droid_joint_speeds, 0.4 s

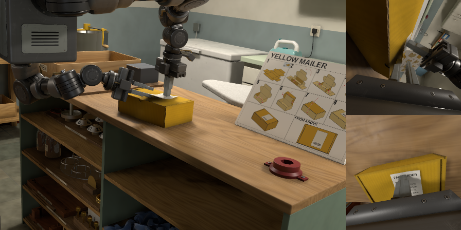R joints 96 0 -116 77 -60 14 -22, 557 -14 90, -1 9 -100, 19 -98 -9, 0. L joints 13 9 -73 118 58 -41 -91, 469 -25 102, 89 -37 -26, 30 6 95, 14. Torso joints 804. Base. Camera -338 -1216 454, 59 76 -29, 80 -59 8

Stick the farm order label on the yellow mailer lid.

[0.02, 0.00, 0.01, 0.01, -0.01, 0.01, 0.01, 1.00, -0.22, 0.06, 0.07, 0.46, 0.37, -0.03, -0.52, 0.87, 0.000, 0.000, 0.000, 0.000]
